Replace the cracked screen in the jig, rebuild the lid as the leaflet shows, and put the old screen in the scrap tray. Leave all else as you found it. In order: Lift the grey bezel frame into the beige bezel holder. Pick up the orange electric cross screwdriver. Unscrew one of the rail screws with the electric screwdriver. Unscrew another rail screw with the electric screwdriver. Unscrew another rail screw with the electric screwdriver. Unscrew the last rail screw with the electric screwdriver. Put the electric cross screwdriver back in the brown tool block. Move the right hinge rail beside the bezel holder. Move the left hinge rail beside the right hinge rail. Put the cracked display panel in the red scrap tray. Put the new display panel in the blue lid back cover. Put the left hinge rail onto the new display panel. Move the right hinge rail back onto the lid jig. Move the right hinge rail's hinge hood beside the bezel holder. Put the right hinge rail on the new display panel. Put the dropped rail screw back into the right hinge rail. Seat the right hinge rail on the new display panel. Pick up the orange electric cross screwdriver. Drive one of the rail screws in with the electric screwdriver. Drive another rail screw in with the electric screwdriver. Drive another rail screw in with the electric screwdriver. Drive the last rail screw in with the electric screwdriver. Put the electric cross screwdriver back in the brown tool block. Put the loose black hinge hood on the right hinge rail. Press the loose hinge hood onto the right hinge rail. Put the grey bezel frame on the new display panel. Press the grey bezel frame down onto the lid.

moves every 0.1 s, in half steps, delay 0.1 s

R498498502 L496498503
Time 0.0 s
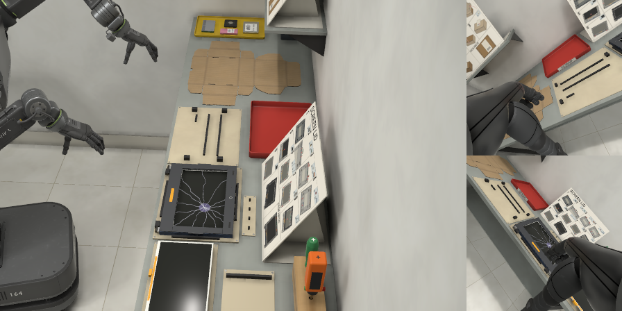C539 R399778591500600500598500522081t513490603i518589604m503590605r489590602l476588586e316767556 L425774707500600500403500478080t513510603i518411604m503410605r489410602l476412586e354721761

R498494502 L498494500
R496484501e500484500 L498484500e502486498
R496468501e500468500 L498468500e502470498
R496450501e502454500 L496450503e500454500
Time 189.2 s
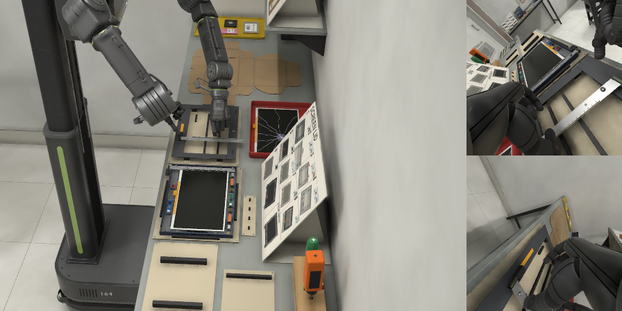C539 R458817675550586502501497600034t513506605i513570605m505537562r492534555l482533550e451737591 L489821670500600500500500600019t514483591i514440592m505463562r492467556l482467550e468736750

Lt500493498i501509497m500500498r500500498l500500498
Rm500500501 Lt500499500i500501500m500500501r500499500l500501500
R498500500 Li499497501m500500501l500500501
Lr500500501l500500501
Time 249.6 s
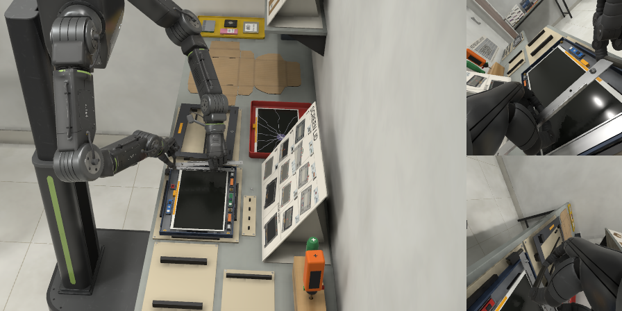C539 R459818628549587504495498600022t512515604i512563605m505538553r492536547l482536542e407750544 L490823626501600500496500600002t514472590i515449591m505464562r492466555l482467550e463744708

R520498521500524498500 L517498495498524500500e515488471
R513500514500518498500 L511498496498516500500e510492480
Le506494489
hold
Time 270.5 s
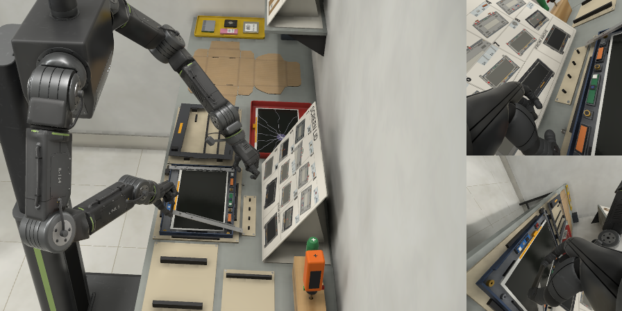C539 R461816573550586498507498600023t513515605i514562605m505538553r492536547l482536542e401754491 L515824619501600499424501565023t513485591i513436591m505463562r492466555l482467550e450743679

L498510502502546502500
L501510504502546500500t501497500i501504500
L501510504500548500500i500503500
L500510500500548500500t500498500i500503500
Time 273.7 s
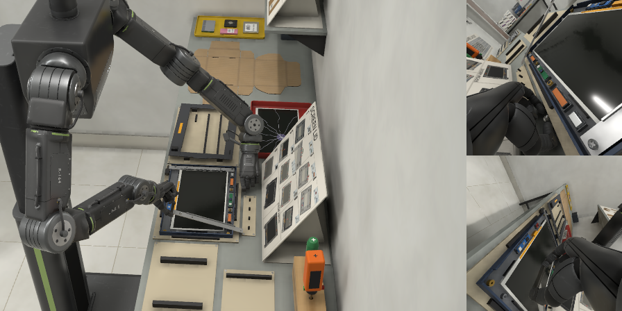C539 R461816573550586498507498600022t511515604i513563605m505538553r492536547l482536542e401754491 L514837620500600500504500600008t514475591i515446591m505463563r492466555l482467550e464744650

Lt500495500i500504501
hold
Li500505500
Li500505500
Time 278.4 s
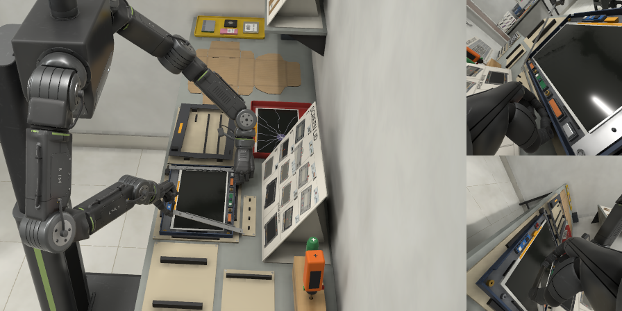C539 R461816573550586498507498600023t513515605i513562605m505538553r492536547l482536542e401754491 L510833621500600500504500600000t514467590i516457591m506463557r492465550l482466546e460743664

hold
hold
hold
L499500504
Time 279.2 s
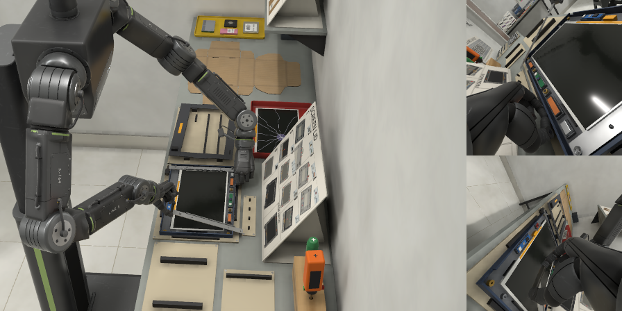C539 R461816573550586498507498600023t513515605i513562605m505538553r492536547l482536542e401754491 L510834621500600500504500600000t514467590i516457591m506463557r492465550l482466546e460744663

L502498510
L502500510
L502500510
hold
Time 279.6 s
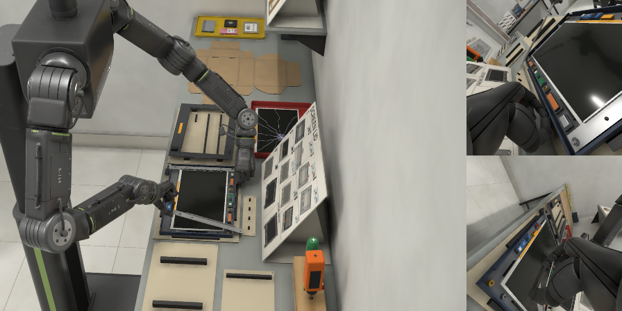C539 R461816573550586498507498600023t513515605i513562605m505538553r492536547l482536542e401754491 L511834623500600500504500600000t514467590i516457591m506463557r492465550l482466546e460744663

L501500504
hold
hold
hold
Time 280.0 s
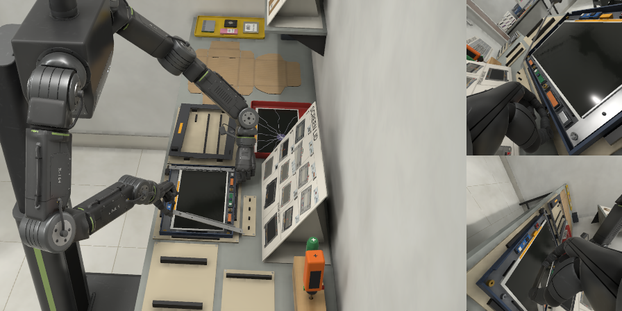C539 R461816573550586498507498600023t513515605i513562605m505538553r492536547l482536542e401754491 L511834624500600500504500600000t514467590i516457591m506463557r492465550l482466546e460744663

L498494500
L498488500m500500501
L498484500t501501500i500498500m500500502r500501501l500500501
L496484501t500505501i499493501m500501503r500500502
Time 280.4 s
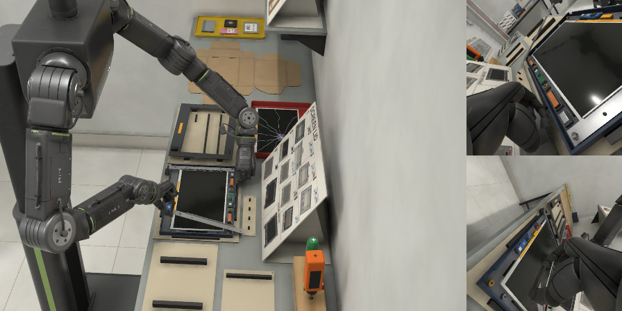C539 R461816573550586498507498600023t513515605i513562605m505538553r492536547l482536542e401754491 L511833624501600500504500600000t514467590i516457591m506463557r492465551l482466546e460743665

L496488501t500508501i498489501m500501504l500500502
Lt500508501r500500502
hold
Lm500499502r500500502l500500501
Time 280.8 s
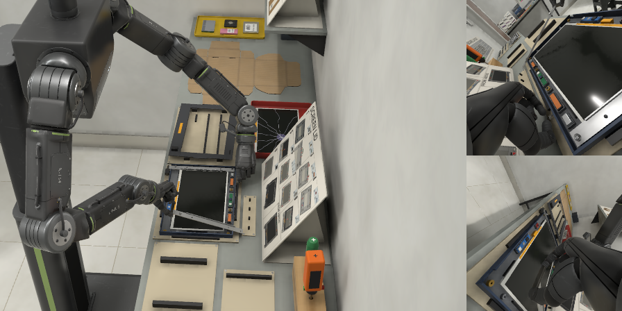C539 R461816573550586498507498600023t513515605i513562605m505538553r492536547l482536542e401754491 L511831624501600500504500600006t514474591i515447592m506464561r492465553l482466548e460742666

Ll500500501
Lr500500501
Lr500501501
Lr500501501l501501501
hold
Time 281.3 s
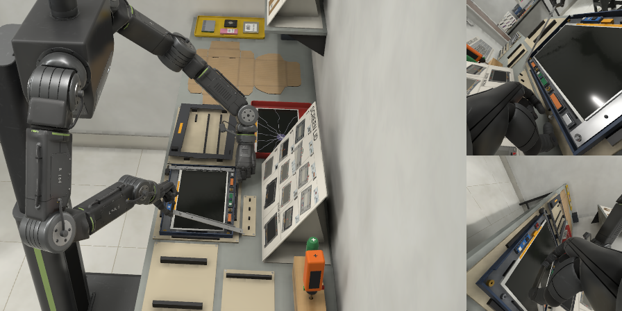C539 R461816573550586498507498600023t513515605i513562605m505538553r492536547l482536542e401754491 L511831624500600500504500600009t515476591i514446592m506463563r492465555l481466549e460742666

hold
L498506498
L497514496
L498514498
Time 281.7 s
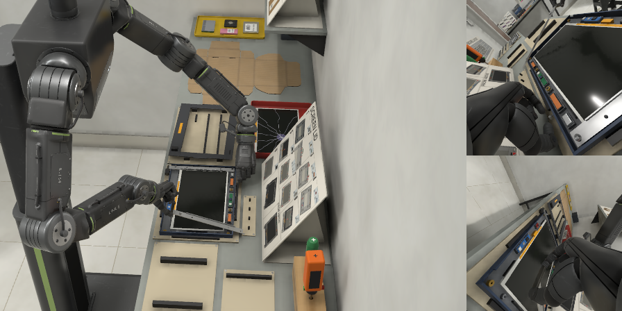C539 R461816573550586498507498600023t513515605i513562605m505538553r492536547l482536542e401754491 L511832624501600500504500600009t515476591i514446592m506463563r492466555l482467550e460743666

L498510500
L498506502500500500500
L498506502
L498504502
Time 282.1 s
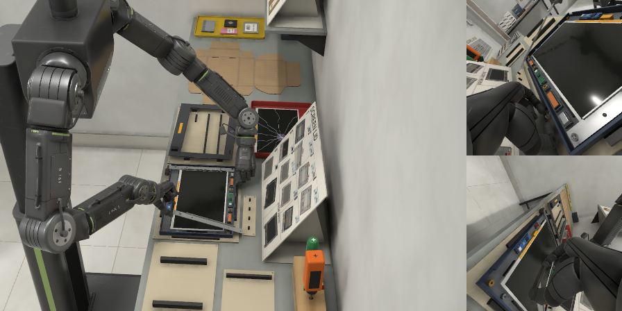C539 R461816573550586498507498600023t513515605i513562605m505538553r492536547l482536542e401754491 L511834624500600500504500600009t515476591i514446592m506463563r492466555l482467550e460744663

L496504503
L497504505
L497504505
hold
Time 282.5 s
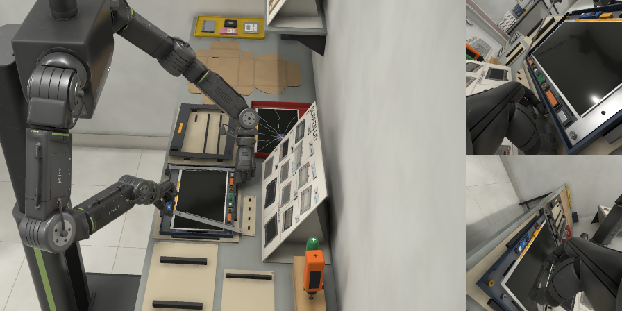C539 R461816573550586498507498600023t513515605i513562605m505538553r492536547l482536542e401754491 L511835624500600500504500600009t515476591i515446592m506463563r492466555l482467550e460744662

Li500499500
hold
hold
hold
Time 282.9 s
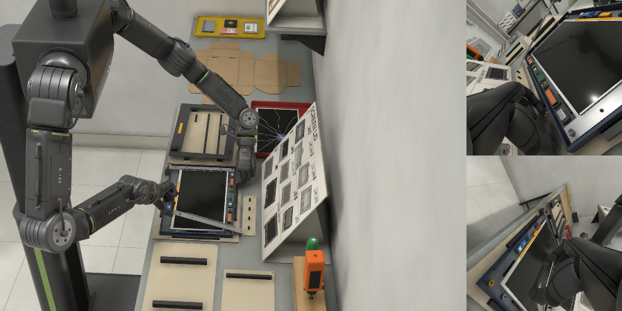C539 R461816573550586498507498600023t513515605i513562605m505538553r492536547l482536542e401754491 L511835625500600500504500600009t515476591i515446591m506463563r492466555l482467550e460744662

L494500501
L494498501
L493498503
L493498505
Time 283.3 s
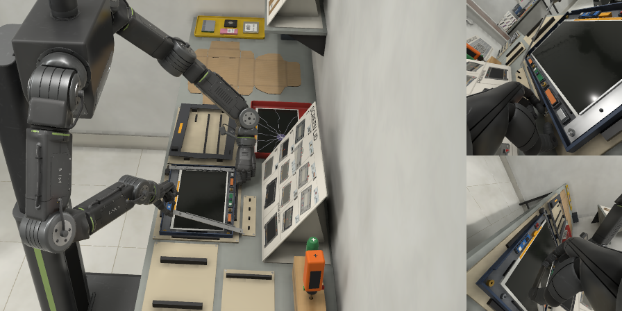C539 R461816573550586498507498600023t513515605i513562605m505538553r492536547l482536542e401754491 L511835625500600500504500600009t515476591i515445591m506463563r492466555l482467550e460744663

L496498509
L496498509i500500501
L498498509
L500498508i500501500
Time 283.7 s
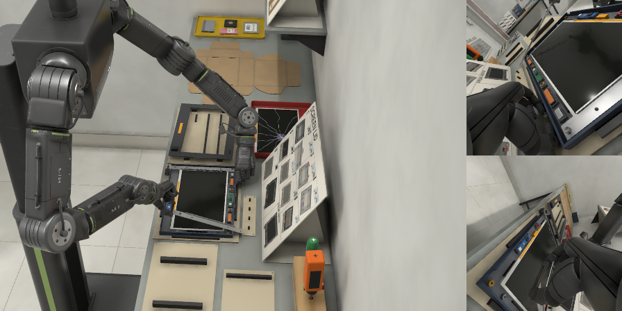C539 R461816573550586498507498600023t513515605i513562605m505538553r492536547l482536542e401754491 L511835626500600500504500600009t515476591i515445592m506463563r492466555l482467550e459744664

L500500508
L500500508
L497500507
L497498507
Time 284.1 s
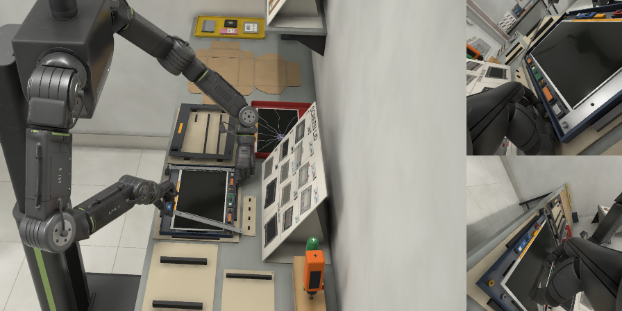C539 R461816573550586498507498600023t513515605i513562605m505538553r492536547l482536542e401754491 L511835628500600500504500600009t515476591i515446592m506463563r492466555l482467550e459744664

L497498507
L499498506
L499500506
L499500504
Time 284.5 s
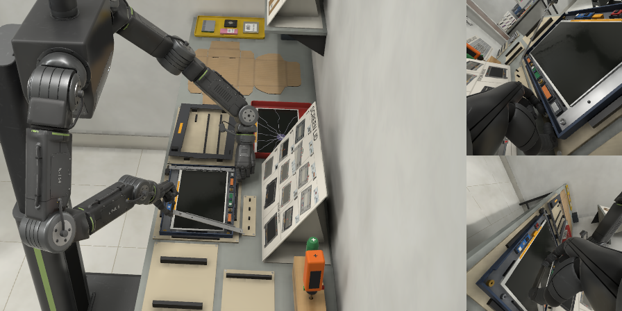C539 R461816573550586498507498600023t513515605i513562605m505538553r492536547l482536542e401754491 L511835629500600500504500600009t515476591i515446592m506463563r492466555l482467550e459744664

hold
hold
hold
hold
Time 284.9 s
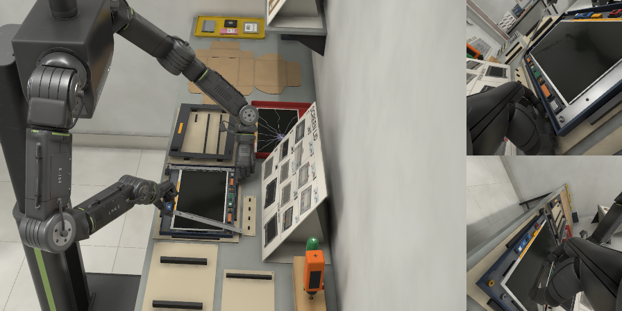C539 R461816573550586498507498600023t513515605i513562605m505538553r492536547l482536542e401754491 L511835629500600500504500600009t515476591i515446592m506463563r492466555l482467550e459744664

Lt500499500i500501500
L495498497t500498499i500503499m500500499
Lt500498500i500502500m499500500
L495500495t500499499i500502499
Lt500496499i500504499m500500498r500500498l500500499
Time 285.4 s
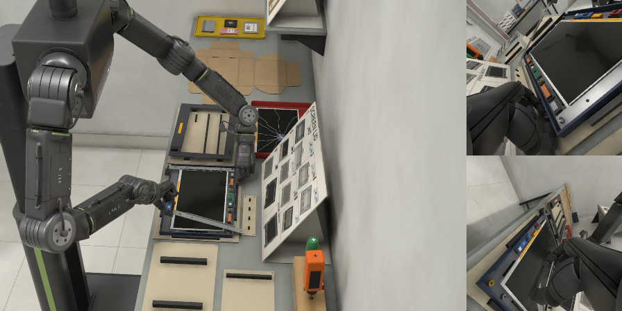C539 R461816573550586498507498600023t513515605i513562605m505538553r492536547l482536542e401754491 L511835629500600500504500600006t515475590i515448591m505463562r492466555l482467550e459744664

Lt500501500i500501500m500501500r499500500l500500501
L498502498t500498499i500503499m500500499r500500499l500500499
L498504498t500501501i500498501m500500501r500500501l500500501
hold
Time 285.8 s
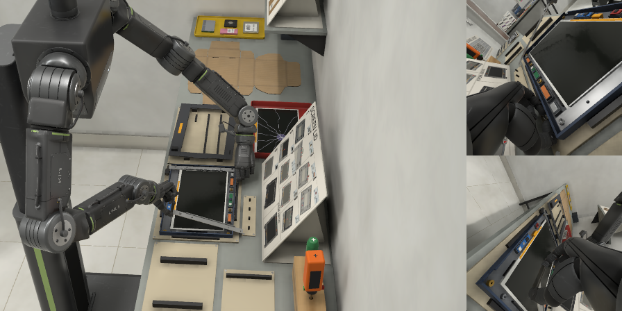C539 R461816573550586498507498600023t513515605i513562605m505538553r492536547l482536542e401754491 L510835628500600500504500600004t515473590i515450591m505464562r491466555l482467550e459744664

Lm500500501
hold
Li499498501
hold
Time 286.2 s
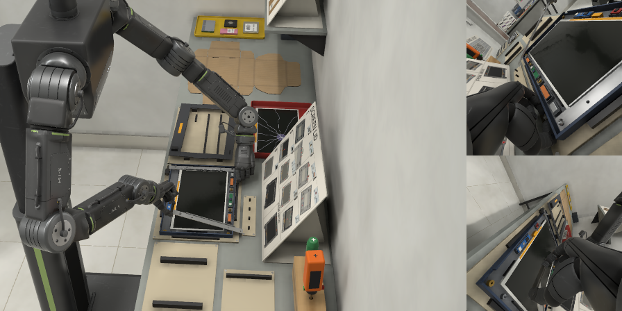C539 R461816573550586498507498600023t513515605i513562605m505538553r492536547l482536542e401754491 L510836628500600500504500600004t515473590i515449591m505464562r492466555l482467550e459744663

hold
Lt500495500i500504501
hold
hold
Lt500497500i501505500
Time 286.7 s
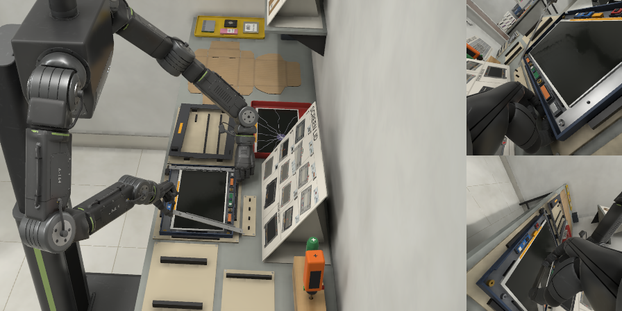C539 R461816573550586498507498600023t513515605i513562605m505538553r492536547l482536542e401754491 L510836628500600500504500600000t515469590i515452591m505464562r492466555l482467550e459744663

Lt500501499i500501499
Lt500498498i500503498m500500498r500500498l500500498
Lm500500497l501500498
Lt501496498r500500497
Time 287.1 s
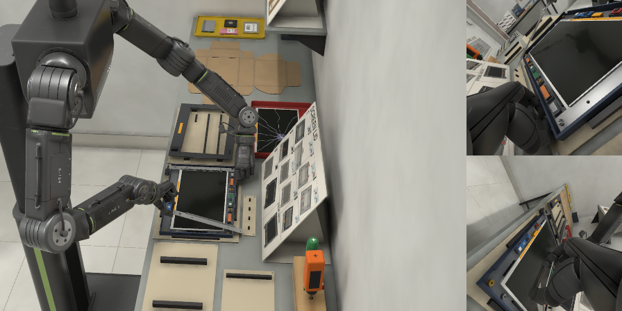C539 R461816573550586498507498600023t513515605i513562605m505538553r492536547l482536542e401754491 L510836628500600500504500600000t514469590i516453590m505464561r492466554l482467549e459744663

Lt501497499m500500497l501500498
Lm500500497r500500498
Lr500500498l500500498
Lm500500497r500500498l500500498
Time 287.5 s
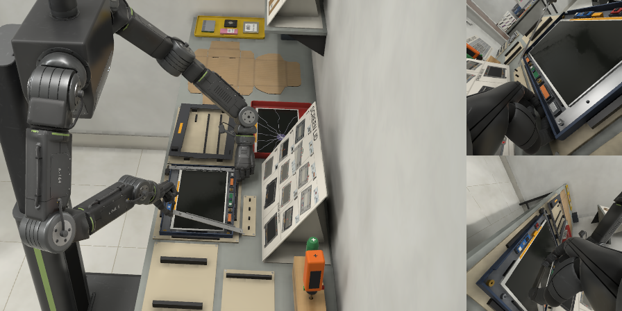C539 R461816573550586498507498600023t513515605i513562605m505538553r492536547l482536542e401754491 L510836628500600500504500600000t515469589i516453590m505463557r492466551l482467546e459744663

Lr500500498
L500494502
L500488502
L500486500i500503499m500499499r500499499l500499499
hold
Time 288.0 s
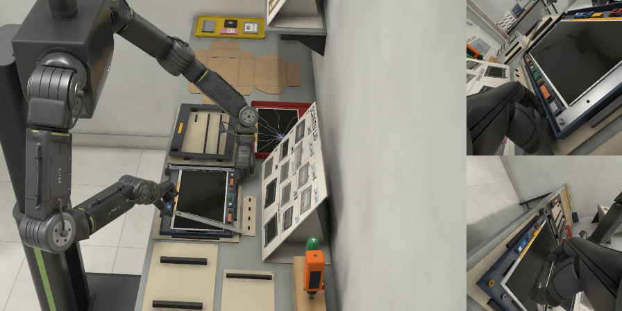C539 R461816573550586498507498600023t513515605i513562605m505538553r492536547l482536542e401754491 L511835629500600500504500600000t515468589i516453591m505463555r492466550l482467545e459744665

hold
Lt500497499r500499499l500499499
hold
hold
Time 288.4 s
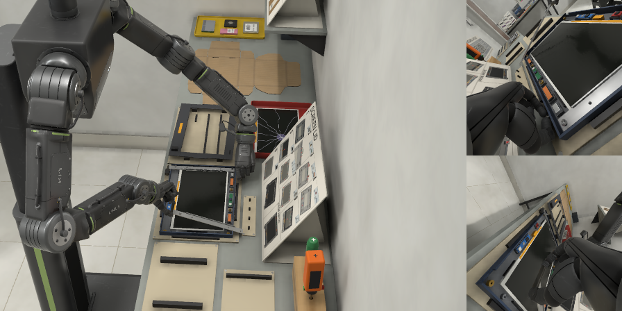C539 R461816573550586498507498600023t513515605i513562605m505538553r492536547l482536542e401754491 L511834628500600500504500600000t515468590i516453591m505462554r492465549l482466544e459744665

R500502498 L509490496
R501504496 L521482492
R503508493 L526472477
R502508491 L523468459
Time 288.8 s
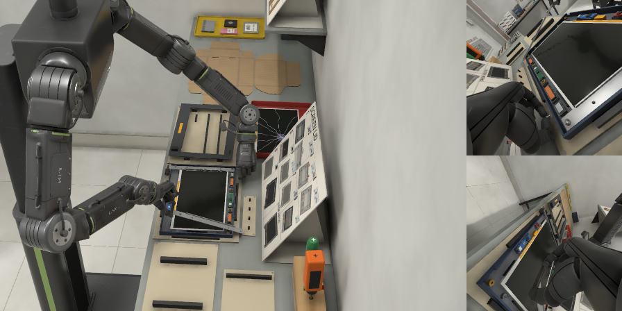C539 R461816573550586498507498600023t513515605i513562605m505538553r492536547l482536542e401754491 L512833628500600500504500600000t515468590i516453591m505462554r492465548l482465544e460743664

R502510491 L513468441500500498500e517484495
R502508491 L509470429501502494500
R503508493 L503478418500504490500
R503508493 L499488411501504484500
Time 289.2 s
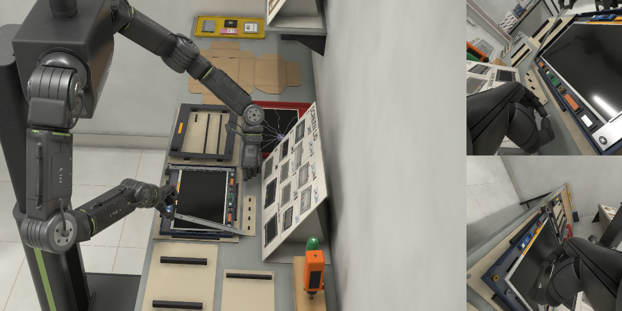C539 R462818572550586498507498600023t513515605i513562605m505538553r492536547l482536542e402754491 L516828619501600500504500600000t515468590i516453591m505462554r492465548l482465544e463741663

R503508493 L497494407501504482500
R503508493 L496498405500506480500
L498498403500506478500
L498498403502506477500
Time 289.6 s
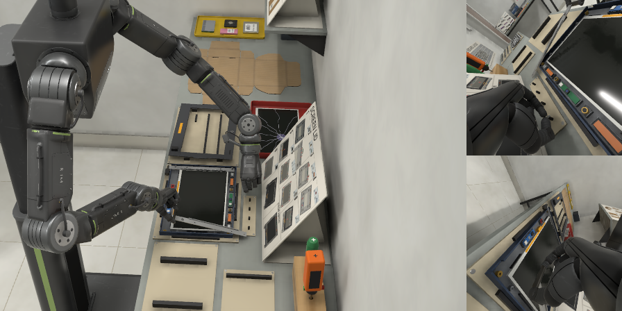C539 R463820570550586498507498600023t513515605i513562605m505538553r492536547l482536542e403754490 L516827604511599501507498600000t515468590i516453591m505462554r492465548l482465544e464741659

L498498405502506477500e513500453
L498496405502506477500e514498446
Rt503523494i503478494 L498498405500506478500e511498441
L496498405500506478500
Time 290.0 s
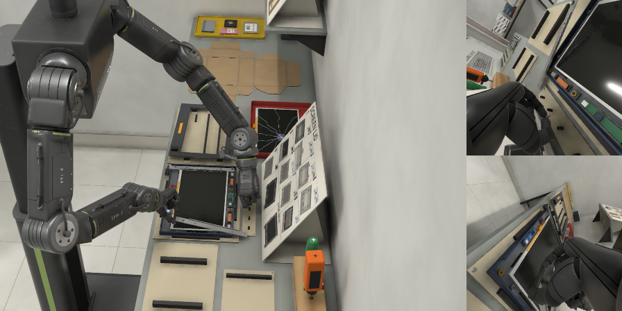C539 R463820570550586498507498600023t513515605i513562605m505538553r492536547l482536542e403754490 L517827587524597502510496599000t515468590i516453591m505462554r492465548l482465544e466742651

L496498405502506477500
L497498407502506477500
L499496417500504480500
L497498431501504484500
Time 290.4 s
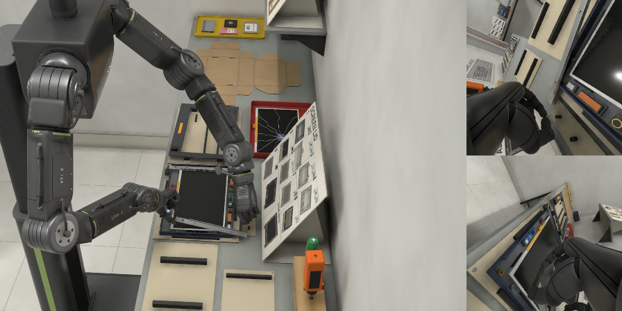C539 R463820570550586498507498600023t514515605i513562605m505538553r492536547l482536542e403754490 L517827571536593501513494599000t515468590i516453591m505462554r492465548l482465544e467742640

L498498458
L496498480501502494500i501504498
hold
hold
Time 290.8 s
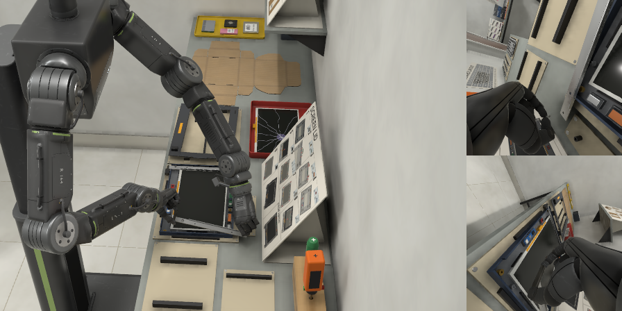C539 R463820570550586498507498600023t514515605i513562605m505538553r492536547l482536542e403754490 L518827562543590501514492599000t515468590i516453591m505462554r492465548l482465544e466742631

hold
hold
L498498500
hold
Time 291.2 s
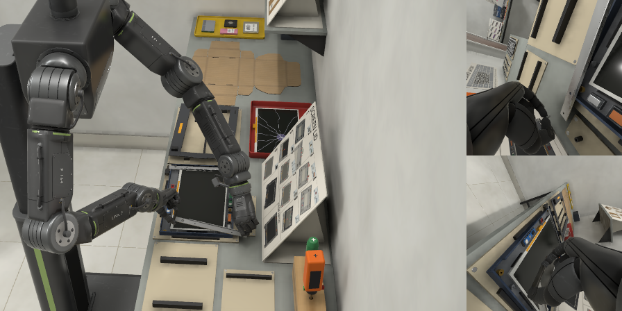C539 R463820570550586498507498600023t514515605i513562605m505538553r492536547l482536542e403754490 L518827562543590501514492599000t515468590i516454591m505462554r492465548l482465544e466742632

L496500503499498492500
L496500503499498484500
L493502503498498478500
L492502500497498474500
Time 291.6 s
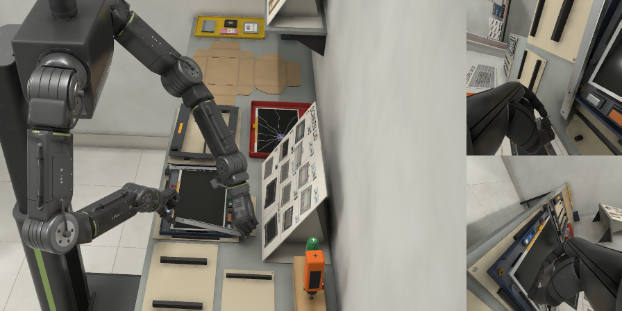C539 R463820570550586498507498600023t514515605i513562605m505538553r492536547l482536542e403754490 L518827562548588501513491599000t515468590i516454591m505462554r492465548l482465544e466743632

Rt501524494 L490502500497498472500
L492502501496498470500
L494504503498498470500
L496504503498498468500
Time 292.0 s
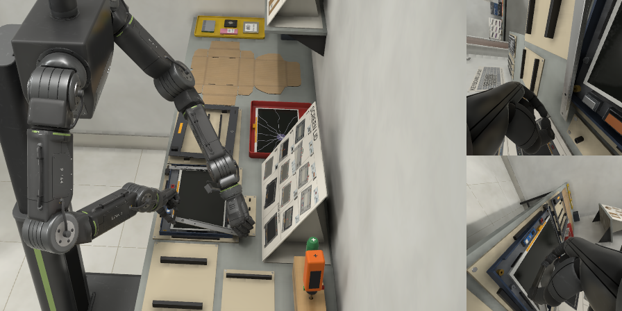C539 R463820570550586498507498600023t513515605i513562605m505538553r492536547l482536542e403754490 L517827562561579500510491599000t515468590i516454591m505462554r492465548l482465544e460748636

L496504503498496468500
L494506503498496470500
L494506503499496472500
L494508503499498474500
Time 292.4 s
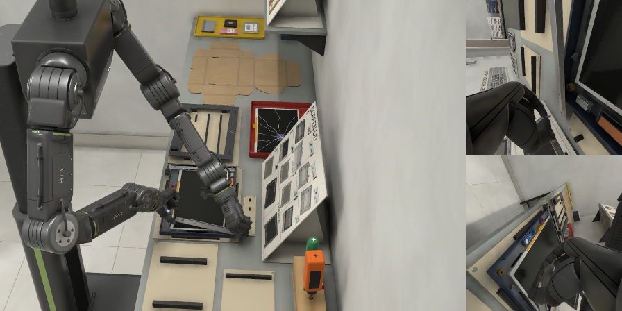C539 R463820570550586498507498600023t513515605i513562605m505538553r492536547l482536542e403754490 L517828562574568501507491599000t515468590i516453591m505462554r492465548l482465544e449756635

L494510503
L494512503500500488500
hold
hold
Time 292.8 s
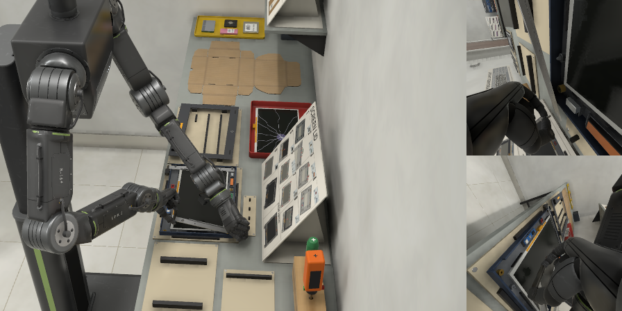C539 R463820570550586498507498600023t513515605i513562605m505538553r492536547l482536542e403754490 L517829562580560501506491599000t515468590i516453591m505462554r492465548l482465544e442760631

hold
hold
L498500502
L496502503
L497504505
